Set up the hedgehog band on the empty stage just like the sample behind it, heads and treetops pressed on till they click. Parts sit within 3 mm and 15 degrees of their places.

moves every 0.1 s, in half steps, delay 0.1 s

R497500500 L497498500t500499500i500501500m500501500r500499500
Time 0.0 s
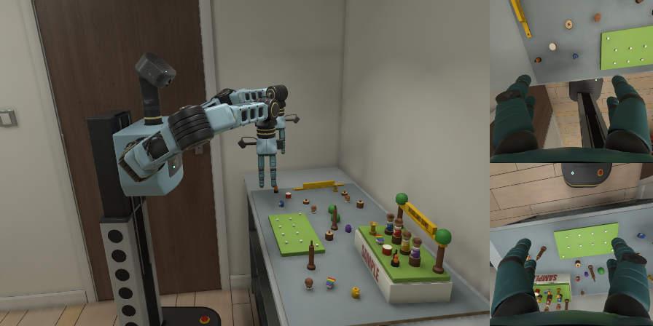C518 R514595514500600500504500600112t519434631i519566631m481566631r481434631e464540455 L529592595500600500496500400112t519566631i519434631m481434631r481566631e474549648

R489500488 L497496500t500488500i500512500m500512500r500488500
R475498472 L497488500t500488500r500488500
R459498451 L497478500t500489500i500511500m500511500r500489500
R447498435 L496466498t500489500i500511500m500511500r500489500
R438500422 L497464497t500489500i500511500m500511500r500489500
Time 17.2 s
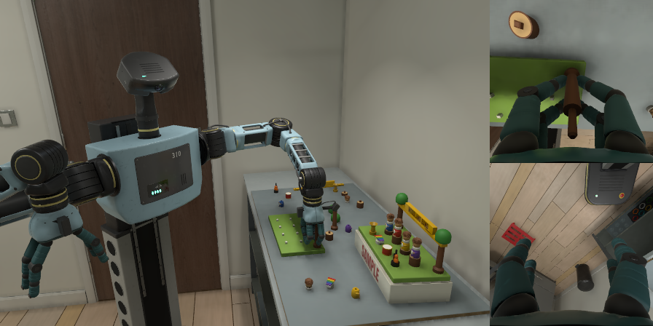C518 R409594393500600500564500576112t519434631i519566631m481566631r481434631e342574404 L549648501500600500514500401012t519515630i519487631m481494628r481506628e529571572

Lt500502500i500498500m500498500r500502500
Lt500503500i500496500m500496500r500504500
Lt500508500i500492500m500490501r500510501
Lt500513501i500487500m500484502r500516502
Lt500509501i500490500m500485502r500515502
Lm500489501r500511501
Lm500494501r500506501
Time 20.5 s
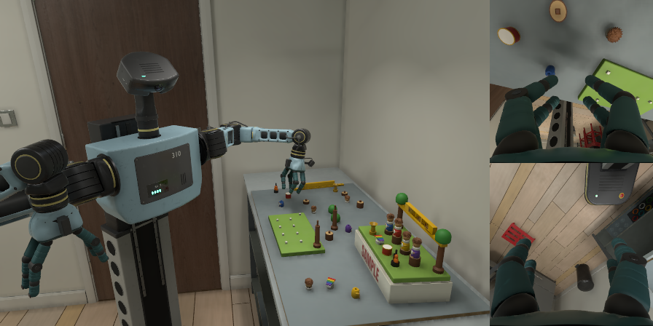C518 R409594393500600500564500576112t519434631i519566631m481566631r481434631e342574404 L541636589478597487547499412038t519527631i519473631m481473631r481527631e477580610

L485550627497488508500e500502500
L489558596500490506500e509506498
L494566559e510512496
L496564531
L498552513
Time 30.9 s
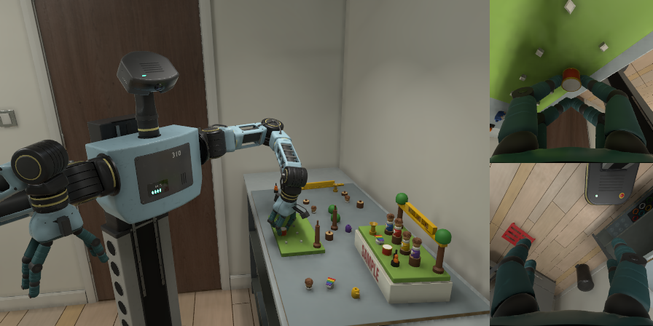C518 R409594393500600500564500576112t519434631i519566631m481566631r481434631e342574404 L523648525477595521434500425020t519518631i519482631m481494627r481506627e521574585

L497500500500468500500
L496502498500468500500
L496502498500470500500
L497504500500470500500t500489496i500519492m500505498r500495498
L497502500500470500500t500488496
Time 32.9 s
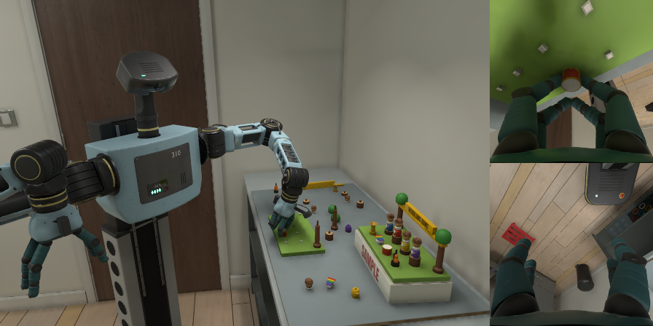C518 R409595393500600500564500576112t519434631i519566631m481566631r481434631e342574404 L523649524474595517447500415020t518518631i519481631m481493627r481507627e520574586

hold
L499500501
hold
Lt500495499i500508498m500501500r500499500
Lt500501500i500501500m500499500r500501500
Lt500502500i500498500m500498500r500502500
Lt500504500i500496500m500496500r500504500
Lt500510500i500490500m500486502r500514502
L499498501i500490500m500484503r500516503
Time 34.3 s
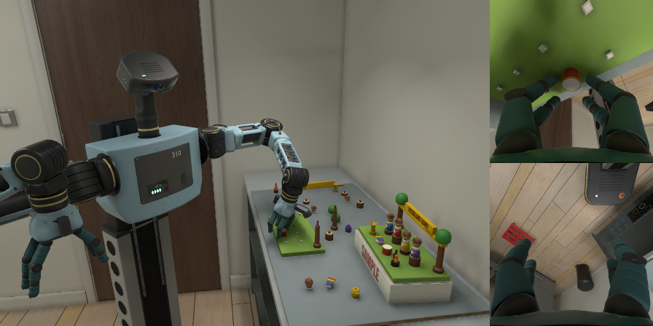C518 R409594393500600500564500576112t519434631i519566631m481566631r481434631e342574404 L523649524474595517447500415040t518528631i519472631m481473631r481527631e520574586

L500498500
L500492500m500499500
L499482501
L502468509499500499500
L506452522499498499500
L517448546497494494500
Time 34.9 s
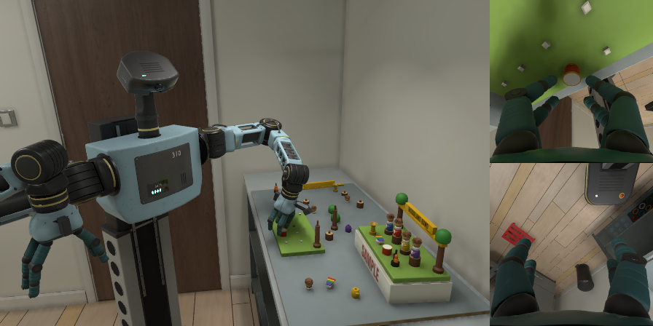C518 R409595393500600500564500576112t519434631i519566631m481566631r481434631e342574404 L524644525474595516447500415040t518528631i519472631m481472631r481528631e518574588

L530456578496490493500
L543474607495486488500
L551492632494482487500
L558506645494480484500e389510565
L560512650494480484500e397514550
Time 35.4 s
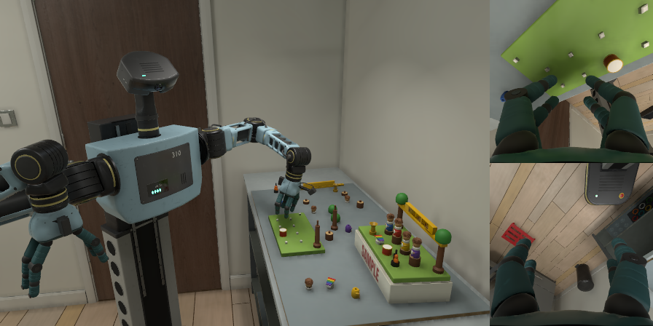C518 R409594393500600500564500576112t519434631i519566631m481566631r481434631e342574404 L533639547481598508457499410040t518528631i519472631m481472631r481528631e499575603

L560514650495480483500e407514538
L559514652495480483500e424508526
L559514652497480481500e438504518
L559514652497480481500e456508510
L556520640498482483500e468508507
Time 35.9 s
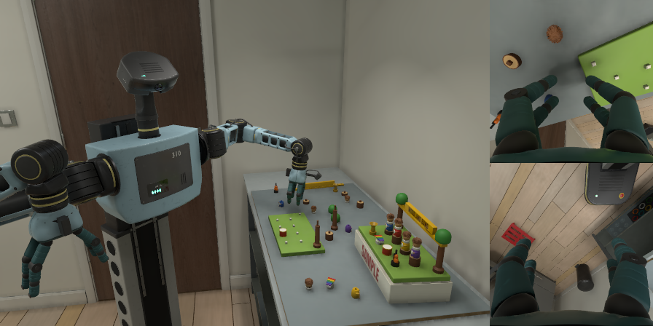C518 R409594393500600500564500576112t519434631i519566631m481566631r481434631e342574404 L547642579492600501471499404040t518528631i519472631m481472631r481528631e483577609

L549532623499484484500e486512502
L536544594502488487500
L524554562502492490500
L511554533
L505544514
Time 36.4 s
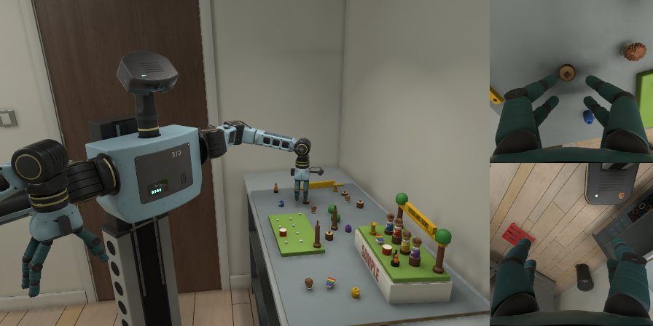C518 R409594393500600500564500576112t519434631i519566631m481566631r481434631e342574404 L555652597499600500479499402040t518528631i519472631m481472631r481528631e482579609

L501528504
hold
L499504501
hold
L499500501
hold
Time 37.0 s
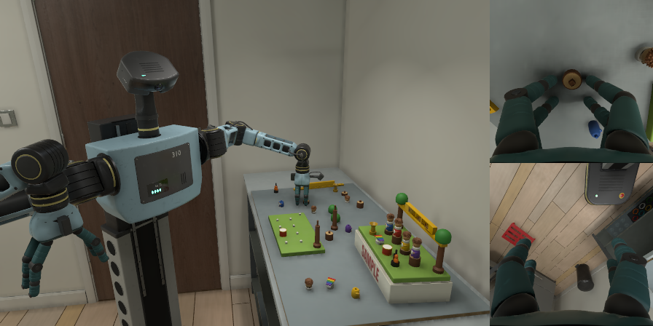C518 R409594393500600500564500576112t519434631i519566631m481566631r481434631e342574404 L555655598500600500479500402040t518528631i519472631m481472631r481528631e483579609

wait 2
Lt500488500i500512500m500512500r500488500
L499500499
Lt500494500i500506500m500506500r500495500
Lt500495498i500508498m500507498r500493498
Lt500490495i500517493m500514494r500486494
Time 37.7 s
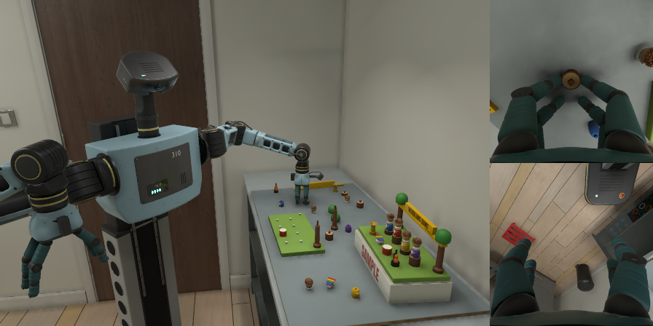C518 R409594393500600500564500576112t519434631i519566631m481566631r481434631e342574404 L555655598500600500479500402025t518520632i519479632m481482631r481518631e483579609

Lt500485494i500524490m500520491r500479491
L497496497500502500500
L496490490500508500500t500485495i500524490m500509496
L492482473500524500500r500492496
L486474448500546500500e491496502
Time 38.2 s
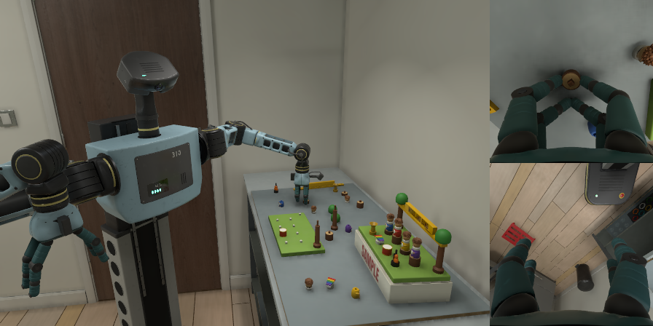C518 R409594393500600500564500576112t519434631i519566631m481566631r481434631e342574404 L555654596500600500474500404022t518518630i519481631m481494626r481506626e482578609

L480470418500570500500e496498501
L475470391500592500500e504498499
L473474371499606501500e520494495
L473480363499614501500e532494493
L474484357499618501500e552490486
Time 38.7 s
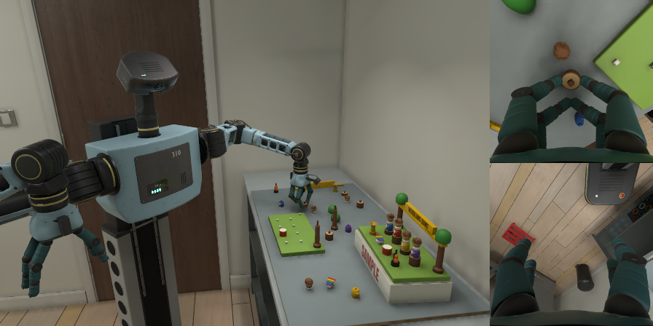C518 R409594393500600500564500576112t519434631i519566631m481566631r481434631e342574404 L550649576501600501425501434022t518518630i519481631m481494626r481506626e483577609

L475488353499618501500e565492479
L474490349499618501500e581490470
L476492344499618501500e593490460
L477498354499610501500e596494448
L480502370499596501500
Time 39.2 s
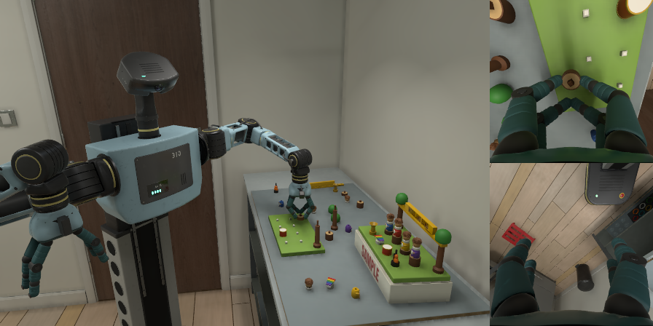C518 R409594393500600500564500576112t519434631i519566631m481566631r481434631e342574404 L545646541501600501403500523022t518518630i519481631m481494626r481506626e501575602

L484508401499572501500
L488512438499546501500
L493510468499524501500
hold
L497502497497504500500
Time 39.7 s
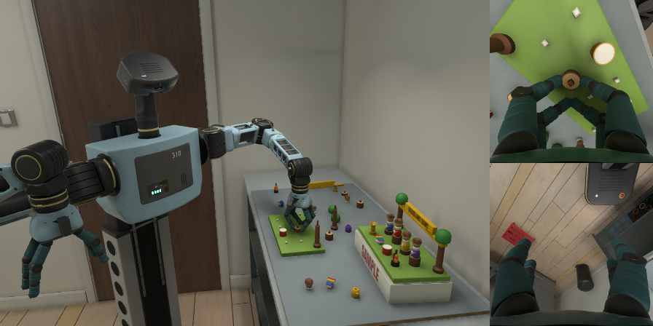C518 R409595393500600500564500576112t519434631i519566631m481566631r481434631e342574404 L542648528500600501417499555022t518518630i519481631m481494626r481506626e511574595

hold
hold
hold
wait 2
L499500501500496500500
L496502501500490500500
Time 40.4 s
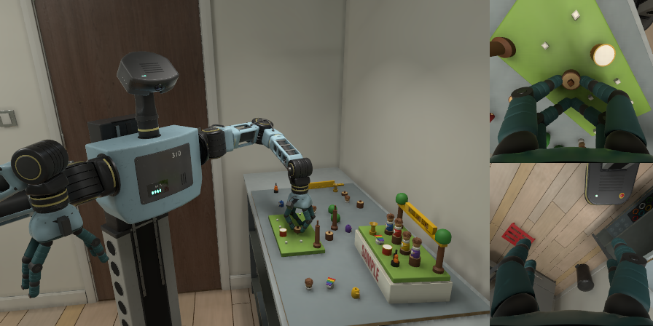C518 R409594393500600500564500576112t519434631i519566631m481566631r481434631e342574404 L542649527500600500417500555022t518518630i519481631m481494626r481506626e511574595

L496504501500486500500
L496508501
L499510501
L499510501
L499510501
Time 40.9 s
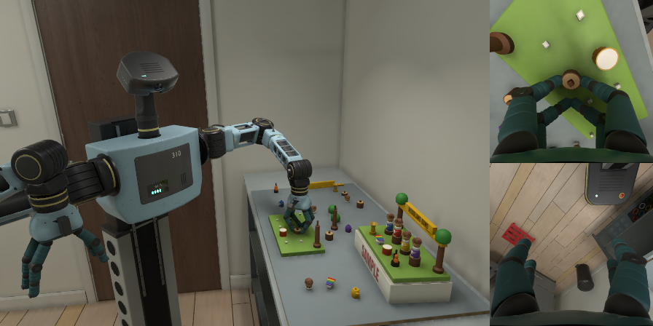C518 R409594393500600500564500576112t519434631i519566631m481566631r481434631e342574404 L542650527500600500414500550022t518518630i519481631m481494626r481506626e512574595

L499512501
hold
L499506501
L499500501
hold
hold
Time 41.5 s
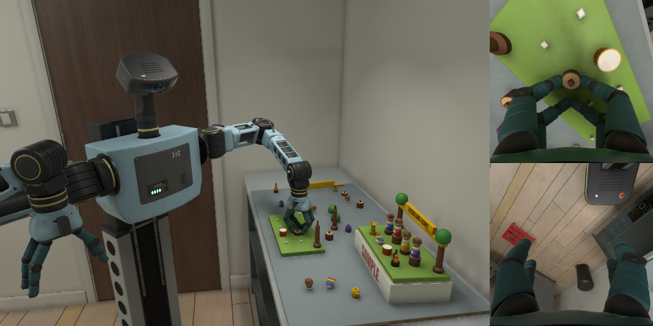C518 R409595393500600500564500576112t519434631i519566631m481566631r481434631e342574404 L542651527500600500414500550022t518518631i519481631m481494626r481506626e512575594

hold
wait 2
Lt500492498i500514495m500505498r500495498
L499498501t500499500i500501500m500501500r500499500
Lt500502500i500498500m500498500r500502500
Lt500504500i500496500m500496500r500504500
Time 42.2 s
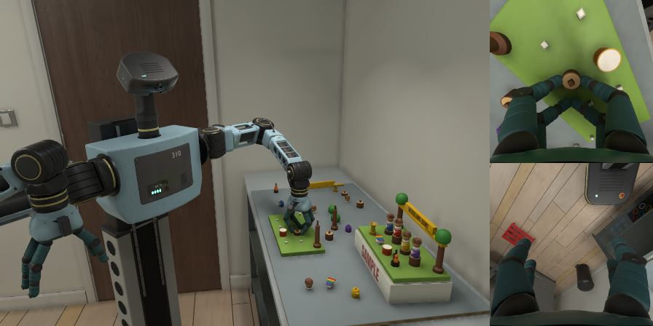C518 R409594393500600500564500576112t519434631i519566631m481566631r481434631e342574404 L542651527500600500414500550024t518520631i519480631m481493627r481506627e512575594

Lt500509500i500492500m500487502r500513502
Lt500509500i500492500m500485503r500516503
Lt500504500i500496500m500486503r500515503
Lm500490502r500510502
Lr500506502
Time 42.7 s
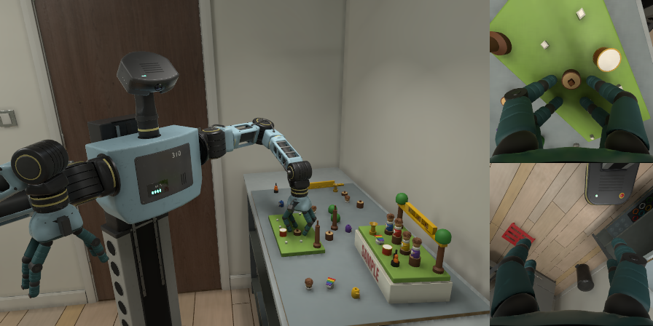C518 R409594393500600500564500576112t519434631i519566631m481566631r481434631e342574404 L542651527500600500414500550041t518528631i519472631m481476630r481524630e512575594

L499498501m500496501r500504501
L500492503
L500486503500496500500r500504501
L502476509501484499500r500504501
L509466516501464499500
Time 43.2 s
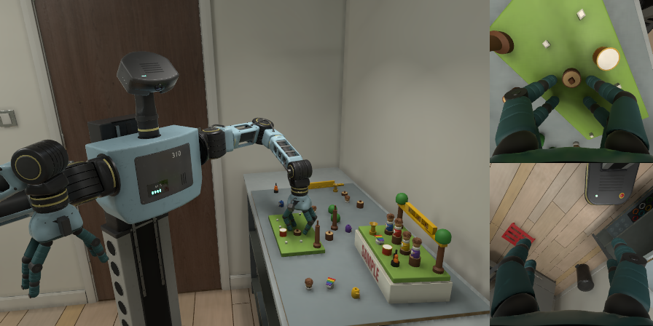C518 R409594393500600500564500576112t519434631i519566631m481566631r481434631e342574404 L542650527500600500413500549040t518528631i519472631m481473631r481527631e512574595

L518460526504440499500r500501500
L526462535504412499500r500499500
L532466541506392500500
L536468543507380499500
L537470542507378502500
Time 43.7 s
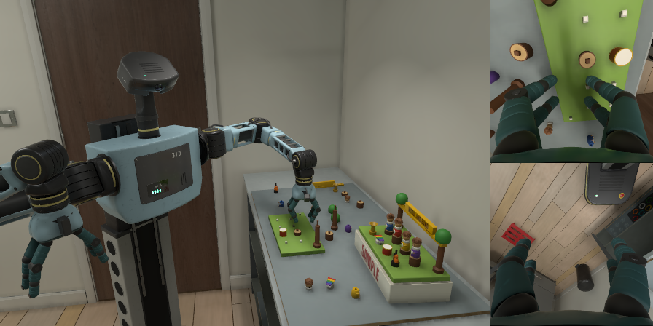C518 R409594393500600500564500576112t519434631i519566631m481566631r481434631e342574404 L548641535499600503401500485040t518528631i519472631m481473631r481528631e509574597

L540470539508376503500
L541470536507374505500
L544470533507374505500
L547472531504374504500
L551470530504376504500
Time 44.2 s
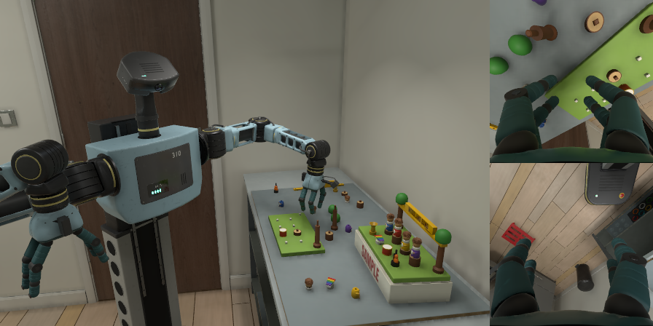C518 R409594393500600500564500576112t519434631i519566631m481566631r481434631e342574404 L557635542491600504455499411040t518528631i519472631m481473631r481528631e510573596

L554472530503376506500
L556476530501376507500
L561484529500374506500
L563492532500374506500
L566500532497374506500
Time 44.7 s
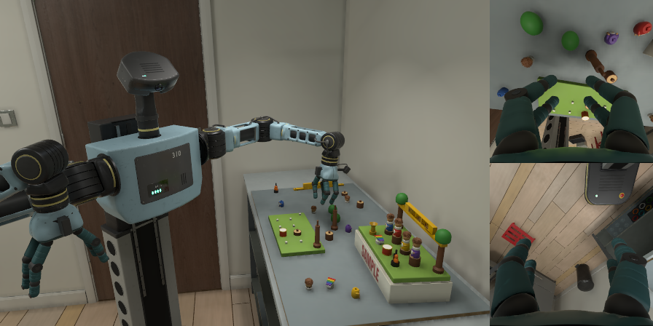C518 R409594393500600500564500576112t519434631i519566631m481566631r481434631e342574404 L569631548487599494537500407040t518528631i519472631m481473631r481528631e513572594

L569510535496376504500
L570516539494376503500
L572518541496374501500
L573520545494374500500
L573520548494374497500
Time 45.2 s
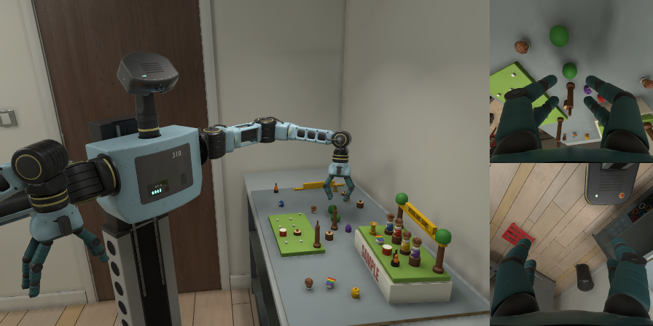C518 R409594393500600500564500576112t519434631i519566631m481566631r481434631e342574404 L586634556496598480599501485040t518528631i519472631m481472631r481528631e516573590

L572522551494374497500
L572522553495374494500
L569522556495374494500
L568522557496376493500
L565522560496376493500
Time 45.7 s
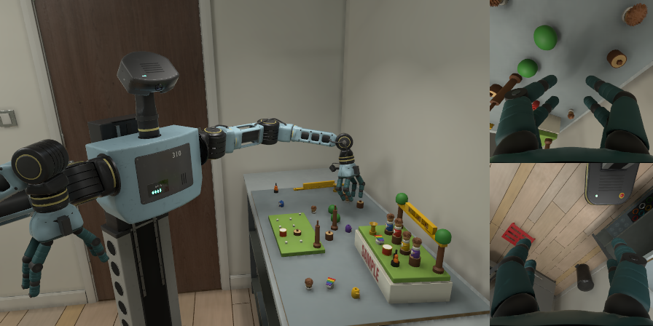C518 R409594393500600500564500576112t519434631i519566631m481566631r481434631e342574404 L603639567517597482570501572040t518528631i519472631m481472631r481528631e518574588

L563522561498374491500
L559522560500378492500e529504463
L552526555502386490500
L544532546503404492500e539502441
L531542534503428492500
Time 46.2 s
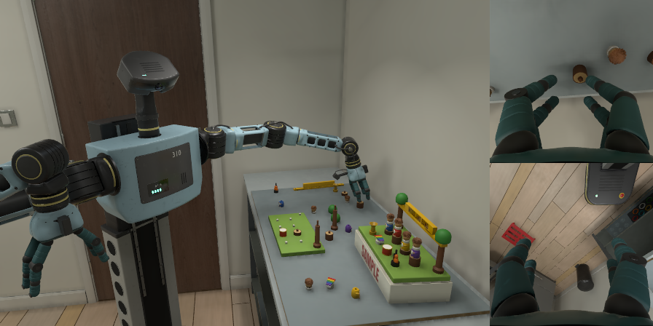C518 R409594393500600500564500577112t519434631i519566631m481566631r481434631e342574404 L615645580528596502489501599040t518528631i519472631m481472631r481528631e525576579

L521540524503454494500
L509534513
L503526506
L499514501501498499500
hold
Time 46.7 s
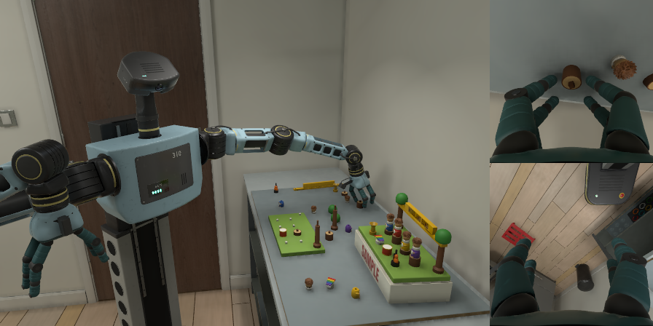C518 R409594393500600500564500576112t519434631i519566631m481566631r481434631e342574404 L618652583529595509469500595040t518528631i519472631m481472631r481528631e529579571

hold
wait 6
L497496500
hold
hold
hold
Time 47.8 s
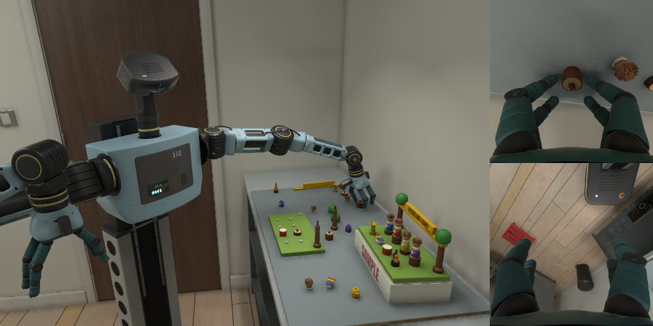C518 R409594393500600500564500576112t519434631i519566631m481566631r481434631e342574404 L618652583529595509469500595040t518528631i519472631m481472631r481528631e529579572

Lt500489500i500511500m500510500r500488500
Lt500488500i500512500m500512500r500487500
Lt500494500i500506500m500506500r500494499
Lt500496498i500508497m500507498r500493497
Lt500491496i500516494m500513495r500486494
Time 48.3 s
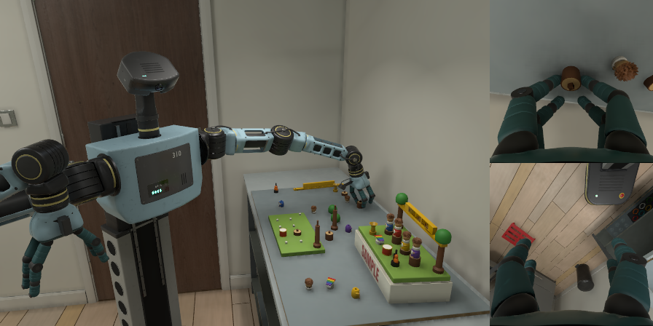C518 R409594393500600500564500576112t519434631i519566631m481566631r481434631e342574404 L618652583529595509469500595025t518520631i519479631m481482631r481517631e529579572

Lt500485494i500524490m500520491r500479491
L497494500i500522491r500484493
L497484500t500487496i500521492m500507497r500493497
L492470494500508500500t500491498i500514496m500500501r500500501
L483454481500524500500t500493499i500511497m500497502r500503502
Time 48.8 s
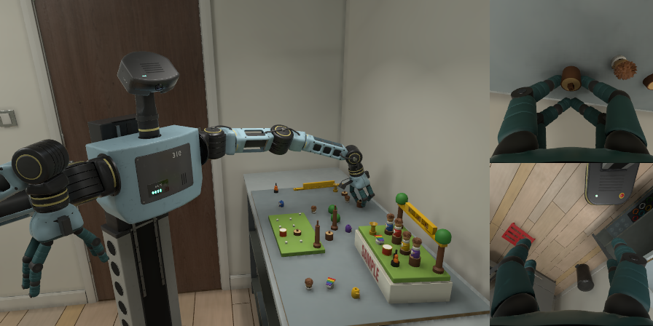C518 R409594393500600500564500576112t519434631i519566631m481566631r481434631e342574404 L618650583529595509470500596023t518519630i519480631m481493627r481506627e528578573

L465446464500546500500
L448442442500574500500t500492497i500514495m500501499r500499499
L430444426500596500500t500490496i500517494m500504498r500496498
L420444414500610500500t500489496i500519493m500506497r500494497
L414446408499618501500t500488496i500521492m500507497r500493497
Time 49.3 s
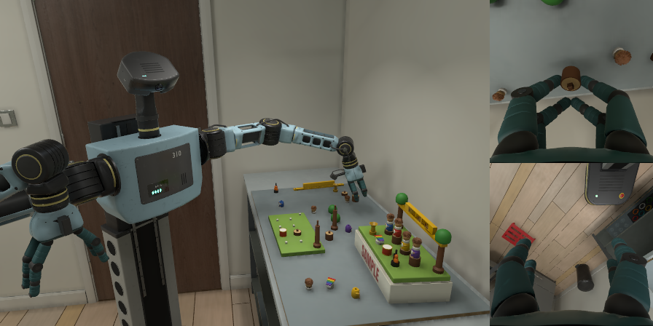C518 R409594393500600500564500576112t519434631i519566631m481566631r481434631e342574404 L607639570530595493524499597023t518518631i519480631m481493627r481506627e517573590

L410448406499620501500t500486495i500524490m500509496r500492496
L407450406499622501500m500509496r500491496
L404450409499622501500i500524490
L404450411497624503500
L401452414498624504500
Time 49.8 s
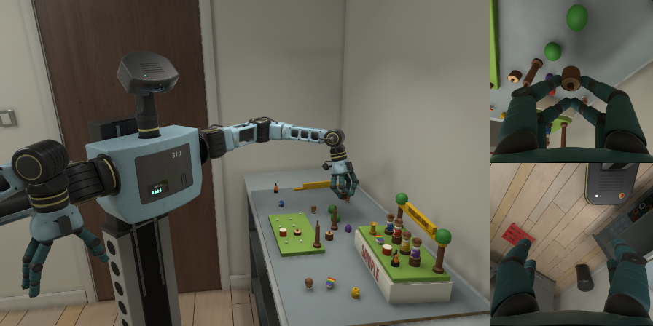C518 R409594393500600500564500576112t519434631i519566631m481566631r481434631e342574404 L587628550514595473591499542022t518518631i519480631m481493627r481505627e510573596

L402460416498624504500
L401470417500622503500
L401484420499622501500
L401498423499622501500
L403508426500624503500
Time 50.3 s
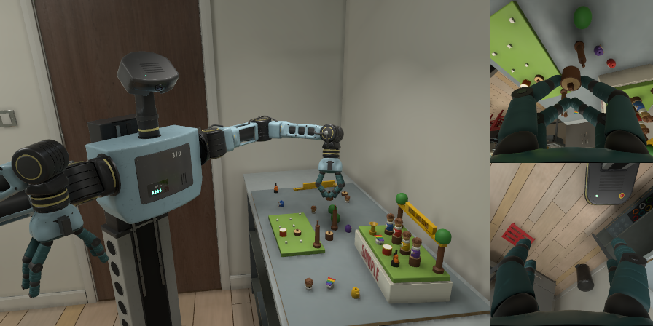C518 R409594393500600500564500576112t519434631i519566631m481566631r481434631e342574404 L566623532487595473589499454022t518518631i519480631m481493627r481505627e512572594

L405514427500624503500
L407518430500622503500
Re499500499 L409526431500620503500e544492450
Re499500499 L416540436500614503500e545490446
L424560442500604503500
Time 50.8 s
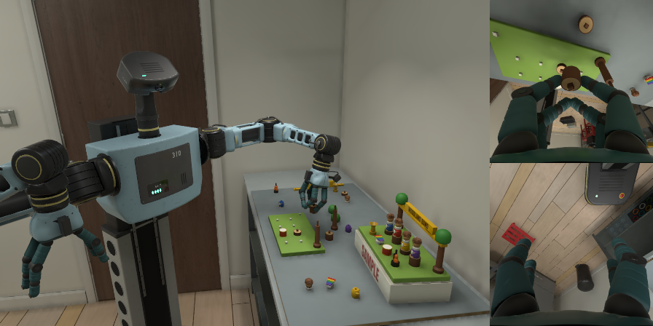C518 R409594393500600500564500577112t519434631i519566631m481566631r481434631e342574404 L546628517471595495519500402022t518518631i519480631m481493627r481505627e521571585

L439574453500586503500
L456582467499562501500
L473572479499540501500
L485554492
L493532498
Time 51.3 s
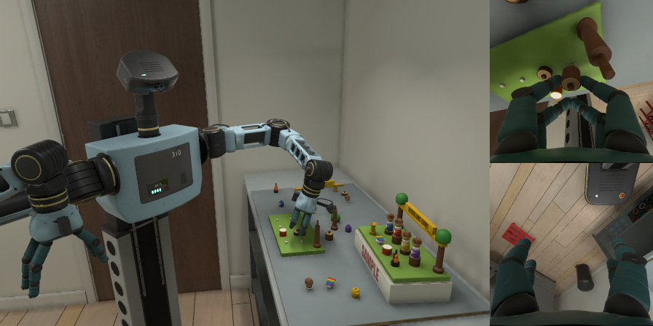C518 R409595393500600500564500576112t519434631i519566631m481566631r481434631e342574404 L537642510470595509475501403022t518518631i519480631m481493627r481505627e527573576

hold
L499506501499500499500t501490497i500518493m500503499r500497499
Lt501494498i500512496m500497501r500503501
hold
hold
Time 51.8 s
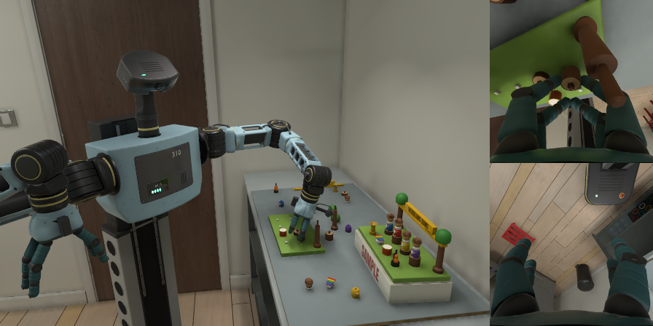C518 R409595393500600500564500576112t519434631i519566631m481566631r481434631e342574404 L537646510470595508473500404023t519519631i519480631m481491628r481507628e527574575

hold
L499498501
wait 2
L499500501500502500500
L500502503500506500500
L500504503500508500500
L500508503
L499510501500504500500
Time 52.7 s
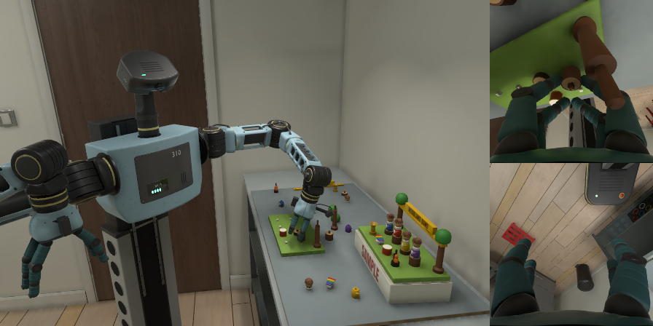C518 R409594393500600500564500576112t519434631i519566631m481566631r481434631e342574404 L537646511470595509470500405023t519519631i519480631m481491628r481508628e527574575

L499510501
L499510501
L499510501
L499510501
hold
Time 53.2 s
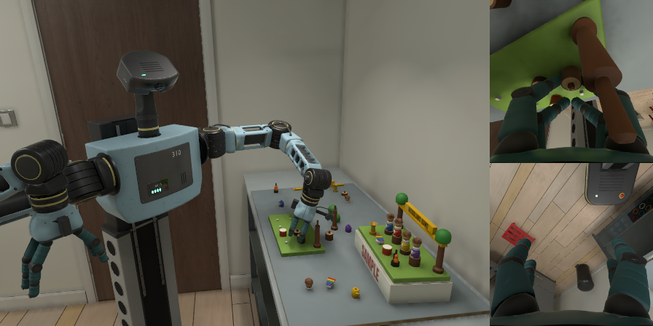C518 R409594393500600500564500576112t519434631i519566631m481566631r481434631e342574404 L537648511470595510469500405023t519519631i519480631m481491628r481508628e528574574

Lt499492498i501513495m500501499r500499499
Lt499491498i501515495m500504499r500497499
Lt500489497i501518494m500506498r500495498
Lt500488496i501520492m500507497r500493497
L499500501t500487495i501522491m500508496r500492496
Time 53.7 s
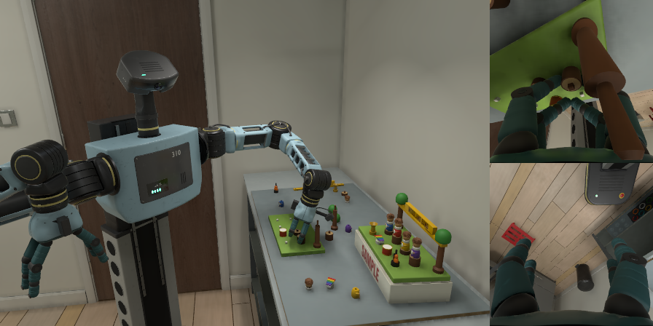C518 R409595393500600500564500576112t519434631i519566631m481566631r481434631e342574404 L537649510471595510469500405022t518519631i519481631m481493627r481505627e528574574

Li501522491
Li501522491
Li501522491
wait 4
Lm500507496r500494496
Lt500493498i500511496m500503498r500497498
Lt500499500i500501500m500499500r500501500
Lt500502500i500498500m500496500r500503500
Lt500504500i500496500m500495501r500505501
Lt500508500i500493500m500487502r500514502
Lt500508500i500493500m500486503r500515503
Lt500503500i500497500m500488503r500513503
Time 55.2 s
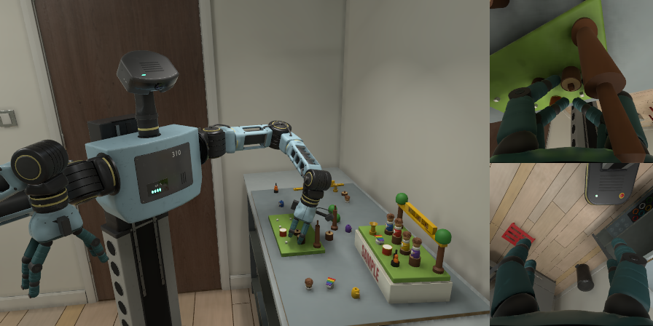C518 R409594393500600500564500576112t519434631i519566631m481566631r481434631e342574404 L537649510471595510469500405035t518525631i519475631m481485628r481515628e528574574

Lm500492502r500509502
Li500501500
L499498501r500503501
L499492501
L499482501
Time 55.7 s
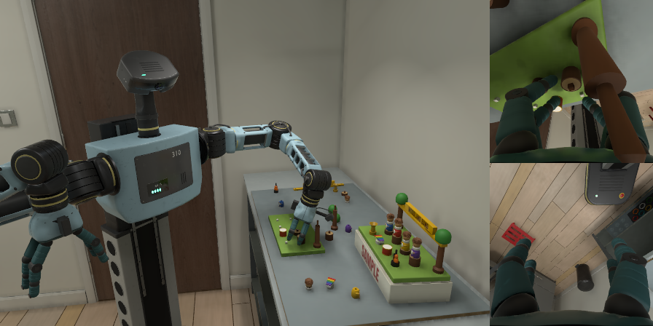C518 R409594393500600500564500576112t519434631i519566631m481566631r481434631e342574404 L537649510471595510469500405038t518527631i519473631m481475631r481526631e528574574

L500464500
L503444494499502499500
L507422481499504496500
L515404463499506496500
L523402442499508493500
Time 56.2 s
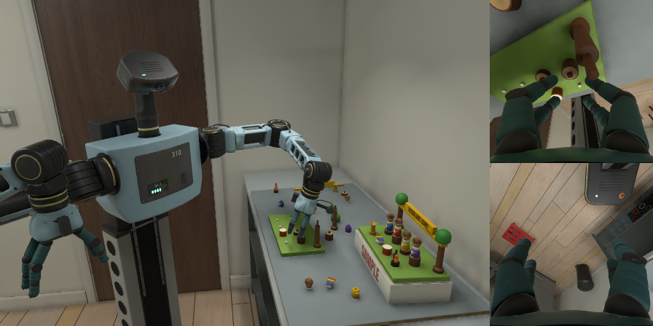C518 R409594393500600500564500576112t519434631i519566631m481566631r481434631e342574404 L538638508472596509468500405038t518527631i519473631m481474631r481527631e528572574

L532412422496512490500
L538438404495514488500
L543474392495516486500e529480401
L546510383494518484500
L549536378492518483500
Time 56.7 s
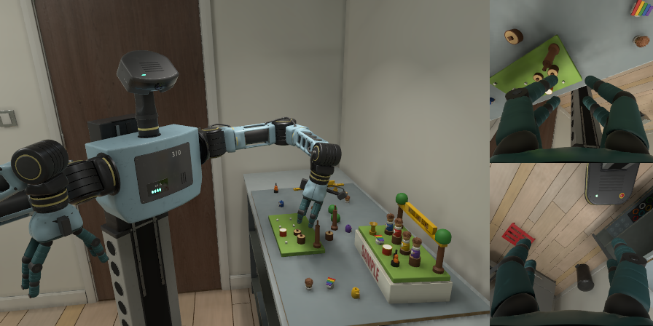C518 R409594393500600500564500576112t519434631i519566631m481566631r481434631e342574404 L546624489480598509459500409038t518527631i519473631m481474631r481527631e534567555

L552552375490520482500
L552558375490520482500
L552560378488520481500
L552560381488518481500
L545564395488516484500
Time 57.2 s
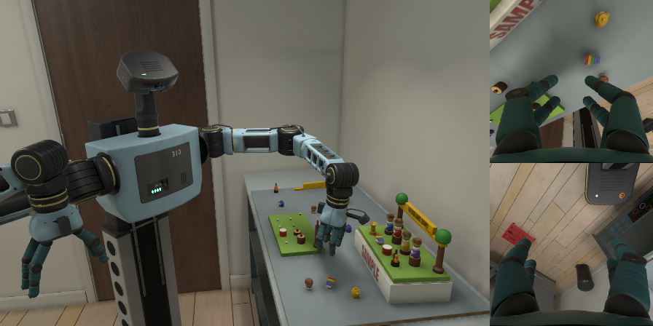C518 R409595393500600500564500576112t519434631i519566631m481566631r481434631e342574404 L557635462492600505446500416038t518527631i519473631m481474631r481527631e534572528

L537568416491514487500
L526572442492510488500
L514570468
L508562488
L503548500
